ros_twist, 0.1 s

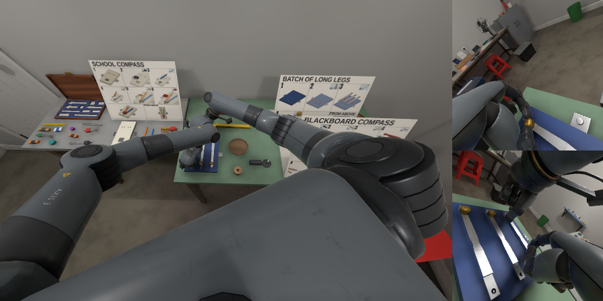R 565 -88 21, -2 14 -99, -14 98 14, 0, tips 35 77 94, 30 110 121, 6 40 65, -13 38 59. L 445 12 25, 0 0 -100, 55 -83 0, 3, tips 17 -32 107, 25 -58 110, 6 -45 63, -14 -42 57. Base. Head -24 61. Camera 109 -26 696, 44 -19 -88, -40 -92 0

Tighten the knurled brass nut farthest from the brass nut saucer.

right_twist: {linear: {x: 0.000, y: 0.000, z: 0.000}, angular: {x: 0.00, y: 0.00, z: 0.00}}
right_gripper: {position: 0.000}
right_thumb: {thumb_x: 0.000, thumb_y: 0.000, thumb_z: 0.000}
right_index: {index_x: 0.000, index_y: 0.000, index_z: 0.000}
right_middle: {middle_x: 0.000, middle_y: 0.000, middle_z: 0.000}
right_ring: {ring_x: 0.000, ring_y: 0.000, ring_z: 0.000}
left_twist: {linear: {x: 0.000, y: 0.000, z: 0.000}, angular: {x: 0.00, y: 0.00, z: 0.00}}
left_gripper: {position: 0.005}
left_thumb: {thumb_x: -0.002, thumb_y: 0.013, thumb_z: 0.001}
left_index: {index_x: 0.000, index_y: -0.011, index_z: 0.001}
left_middle: {middle_x: 0.000, middle_y: 0.000, middle_z: 0.000}
left_ring: {ring_x: 0.000, ring_y: 0.000, ring_z: 0.000}
cmd_vel: {linear: {x: 0.000, y: 0.000}, angular: {z: 0.00}}
head: {pan: 0.00, tilt: 0.00}
